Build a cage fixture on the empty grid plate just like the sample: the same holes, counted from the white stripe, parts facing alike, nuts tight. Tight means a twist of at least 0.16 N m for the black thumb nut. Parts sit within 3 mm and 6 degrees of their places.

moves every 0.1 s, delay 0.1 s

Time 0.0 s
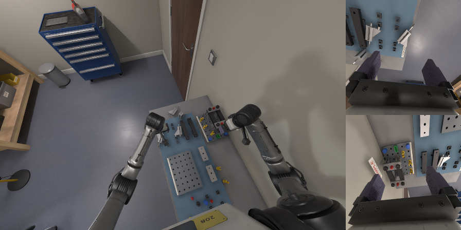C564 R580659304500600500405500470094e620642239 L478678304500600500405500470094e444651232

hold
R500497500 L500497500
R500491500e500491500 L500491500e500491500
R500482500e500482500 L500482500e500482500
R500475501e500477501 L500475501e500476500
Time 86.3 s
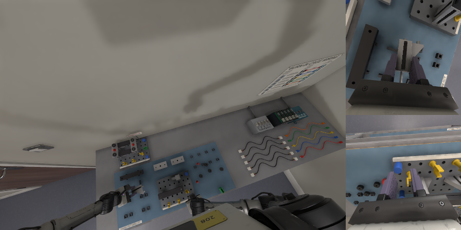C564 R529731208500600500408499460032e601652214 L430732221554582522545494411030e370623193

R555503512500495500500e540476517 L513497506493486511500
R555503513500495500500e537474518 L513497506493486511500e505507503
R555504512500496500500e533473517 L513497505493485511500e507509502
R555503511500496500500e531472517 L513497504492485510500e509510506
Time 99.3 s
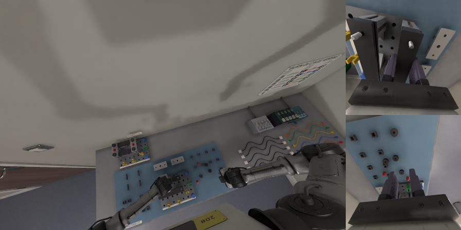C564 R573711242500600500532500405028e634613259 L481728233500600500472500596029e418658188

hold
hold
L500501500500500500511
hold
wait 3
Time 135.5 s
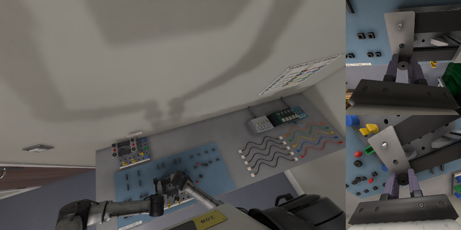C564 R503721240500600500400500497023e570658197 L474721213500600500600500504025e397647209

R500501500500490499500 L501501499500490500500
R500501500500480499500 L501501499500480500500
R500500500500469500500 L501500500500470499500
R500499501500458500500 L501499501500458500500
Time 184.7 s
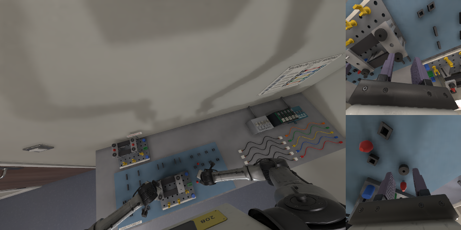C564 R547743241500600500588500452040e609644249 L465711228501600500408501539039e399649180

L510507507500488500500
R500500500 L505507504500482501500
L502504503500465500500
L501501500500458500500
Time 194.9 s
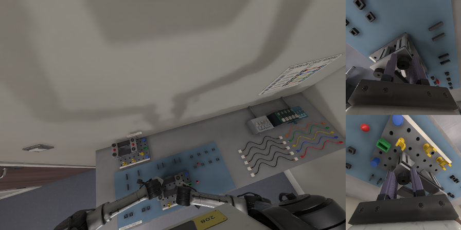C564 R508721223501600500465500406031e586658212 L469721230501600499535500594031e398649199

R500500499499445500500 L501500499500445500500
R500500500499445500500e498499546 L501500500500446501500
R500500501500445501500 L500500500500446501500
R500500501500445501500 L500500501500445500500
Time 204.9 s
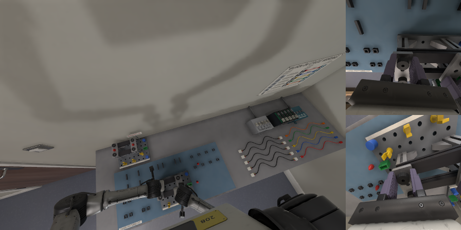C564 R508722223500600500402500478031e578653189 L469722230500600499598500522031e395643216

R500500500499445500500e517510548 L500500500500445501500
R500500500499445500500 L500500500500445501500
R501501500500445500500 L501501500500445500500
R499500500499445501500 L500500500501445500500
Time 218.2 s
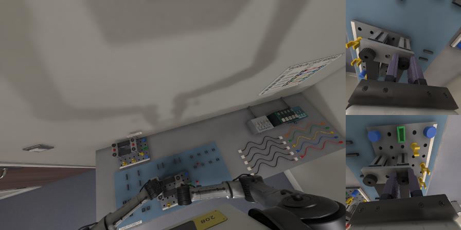C564 R508722223500600500531500405023e587658232 L469722230500600500470500595023e406653184

R499500500500555499500 L500500500500555499500
R499500500500555499500e496498459 L500500500500555499500
R500500500501555500500 L500500500500555500500
R500501500501555500500 L500500500501555500500
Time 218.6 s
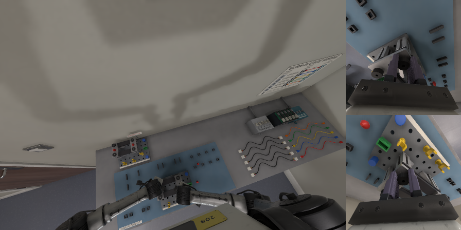C564 R508722223500600499453499411023e587658215 L469722230500600499547500588023e399649197

R500500500500555499500 L500500500501554499500
R500500500500554499500 L500500500500554500500
R500500500500554499500 L500500500500555500500
R500500500501555500500e478489459 L500500500500555499500e498486538
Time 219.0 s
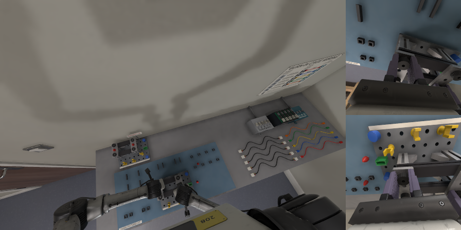C564 R508722223500600500404500471023e582655196 L469722230500600500596500529023e396645211

R500500500500555499500 L500500500500554499500
R500500500500555500500 L501500500500555500500
R500500500500554500500 L501500500500555499500
R500501500500551499500e466483469 L500500500500551499500
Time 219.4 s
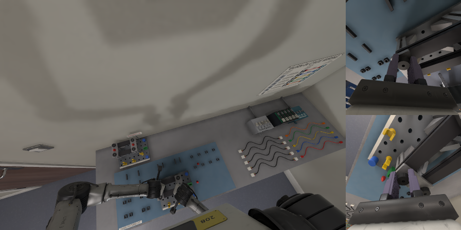C564 R508722223500600500412500548023e571650179 L469722230500600500588500452023e396639226

R501501500500533499500 L500500500500532499500
L500500500500513500500
hold
hold
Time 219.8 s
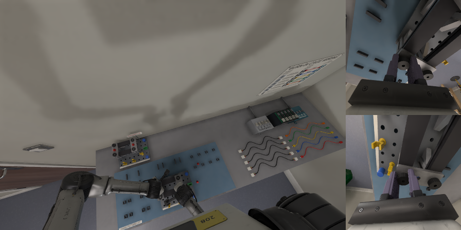C564 R508722223500600500437500578023e561645170 L469722230500600500563500422023e399635236

R501500500500495500510 L500500500500496500510
R501500500500490500508 L500500500500490500508
R500500500500480500500 L500500500500480500500
R500500500500469499500 L500500500500470500500
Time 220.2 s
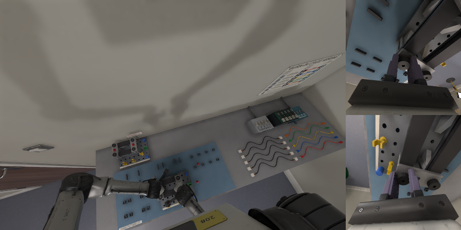C564 R508722223500600500431500572029e563645171 L469722230500600500570500428023e398636235

R499500500500458500500 L501500500500459500500
R500500500499450500500e532517537 L501500500500450500500
R500500500499446500500 L500500500500446500500
R500500501500445500500 L499500500500445500500
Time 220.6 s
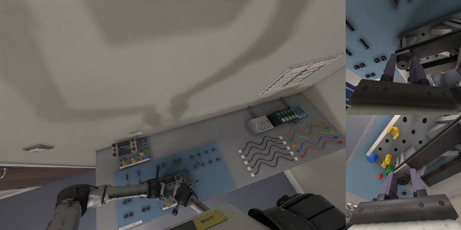C564 R507722223500600500404500527031e573651181 L469722230500600500596500473031e396640224

R500500500500445500500 L500500500500445500500
R501500500499445500500 L501500500500445500500
R501500500499445500500e517509548 L500500500500445500500
R499500500499445500500 L499500500500445500500
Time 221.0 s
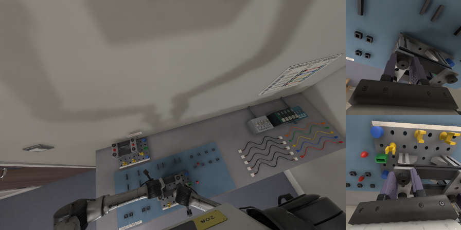C564 R508722223501600500419500442031e583656199 L469722230500600499581500558031e396646209

R500500500500445500500 L500500500500445500500
R500500500499445500500 L501500500500445501500
R500500500499445500500 L501501500500446501500
R500500501499445500500 L500501500500445500500
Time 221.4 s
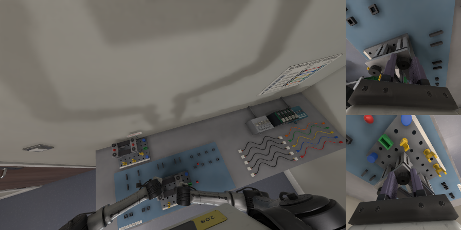C564 R508722223501600500484500401031e587658218 L469722230500600499516501599031e400650195

R500500500499445501500 L500500500500445500500
R500500500499446501500 L500500500500446500500
R500500500500446500500 L501500500500446501500
R499500500500445500500 L500500500500445501500
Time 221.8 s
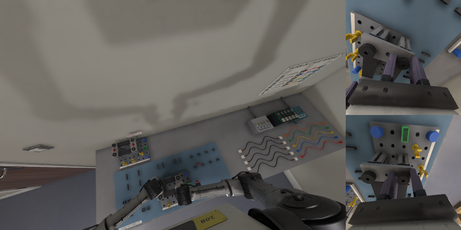C564 R508722223500600500559500420031e587658235 L469722230501600500441501581031e407654182

R499500500500445500500e486495542 L500500500500445500500
R500500501500446500500 L500500500500445500500
R500500501499445500500 L500500500500445500500
R500500499499448500469 L500500500500448501469e533502476
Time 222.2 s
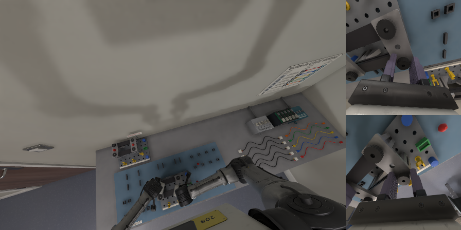C564 R508722223500600500599500486031e581656252 L469722230501600499401501514031e418656169

R500500500500464500500 L500500500500464501500
R500500500500485500500 L500500500
R499500499499515500500 L500500500500515500500
R499500499500539500500 L500500500500540500500
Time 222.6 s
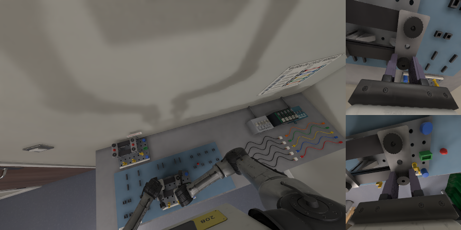C564 R508722223500600500597500526025e576654262 L469722230500600500403500474025e428656162

R500500500500552500500 L500500500501552500500
R500500500500556500500 L500500500501555500500
R500500500500556500500 L500500500500555500500
R500500500500556500500 L500500500500556500500
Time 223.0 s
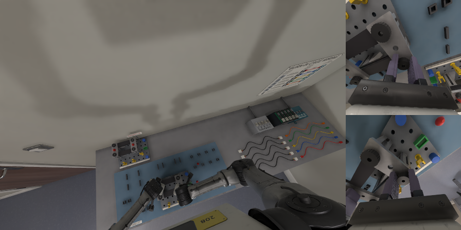C564 R508722223500600500589500455025e583657249 L469722230500600500411500545024e416656171

R500500500500555500500 L500500500500555500500
R499500500500555500500 L500500500500555500500
R499500500500555500500 L500500500500554500500
R499500500500554500500 L500500500500554500500
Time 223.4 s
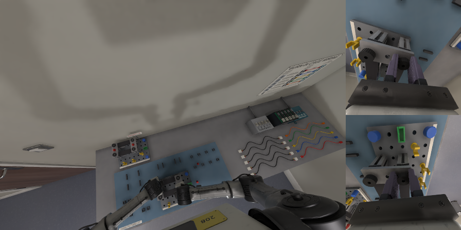C564 R508722223500600500530500405025e587658232 L469722230500600500470500595024e406653184

R499500500500554500500 L501500500500555500500
R499500500500555500500e496499459 L501500500500555500500
R499500500500555499500 L500500500500555500500
R500500500500555499500 L499500500500555500500e489489536
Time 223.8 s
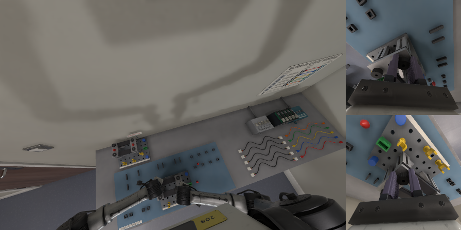C564 R508722223500600500463500407025e587658215 L469722230500600500537500593024e399650197

R500500500500556500500 L499500500500555500500
R500500500500555500500 L500500501500555500500
R500500500500555500500 L500500501500556500500
R500500500500555500500e478488458 L500500501500556500500
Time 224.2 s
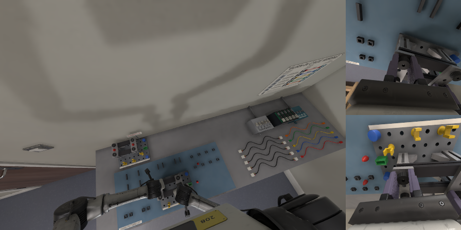C564 R508722223500600500405500469023e582655196 L469722230500600500595500531024e396645211

R500500499500556500500 L500500501500557499500
R500500500500553500500 L500500500500553499500
R500500499500535500500 L500500501500534500500
R500500500501514500500 L500500500500514500500
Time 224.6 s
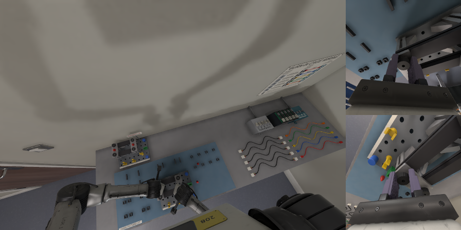C564 R508722223500600499406500535025e571650180 L469722230500600500593500464025e396640226

hold
hold
R500500500500522500500e487494488 L500500500500522500500
R500500500500541500500 L500500500500540500500
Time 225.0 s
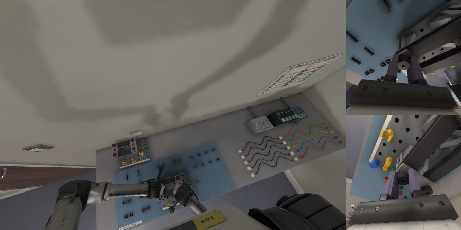C564 R508722223500600500413500548024e569649177 L469722230500600500587500451024e396639228

R500500499500533500500 L501500501500533500500
R500500499500514499500 L500500500500515500500
R500500500
hold
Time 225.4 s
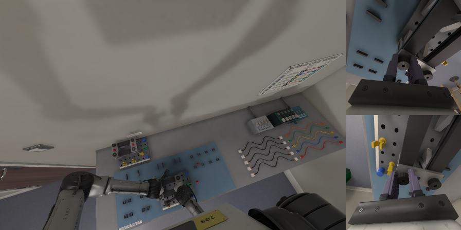C564 R508722223500600500436500577025e562645170 L469722230500600500564500423025e399635236

R500500500500501500511 L500500500500501500511
hold
hold
hold
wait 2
